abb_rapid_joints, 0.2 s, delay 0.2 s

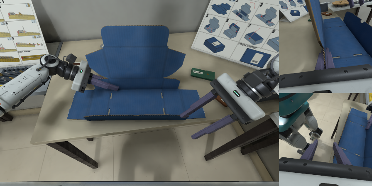R joints 86 73 -99 122 -58 61 -72, 311 -157 900, -20 63 -75, 95 30 -1, 60. L joints 46 38 -53 67 -62 69 -85, 525 106 820, -1 -87 -50, -100 0 2, 3. Torso joints 338. Base. Head 0 54. Camera 143 0 1297, 59 0 -81, 0 -100 0
T_ROB_R: MoveAbsJ [85.8,73.1,-99.3,121.9,-58.0,61.1,-72.0], vmax, fine, tool0;
T_ROB_R: g_MoveTo 59.6;
T_ROB_L: MoveAbsJ [46.3,37.7,-52.9,67.4,-62.5,69.2,-84.6], vmax, fine, tool0;
T_ROB_L: g_MoveTo 2.7;
Set_torso [338.0];
Set_base [0.0,0.0,0.0];
Set_head [-0.1,53.9];

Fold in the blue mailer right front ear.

T_ROB_R: MoveAbsJ [84.0,74.8,-99.2,120.7,-54.8,62.3,-78.8], vmax, fine, tool0;
T_ROB_L: MoveAbsJ [46.0,37.6,-53.0,67.3,-62.6,69.1,-84.9], vmax, fine, tool0;
T_ROB_L: g_MoveTo 0.0;
